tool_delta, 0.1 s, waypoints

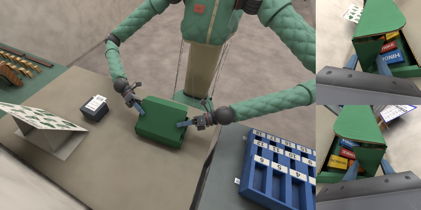R -94 657 485, 64 31 -71, -21 -81 -54, 58. L 88 656 407, -95 31 -2, 25 81 53, 50. Base. Camera 781, -3 77 63, 100 3 0

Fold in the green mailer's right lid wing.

R502500453501500500500 L502500448500501500499 B500500500
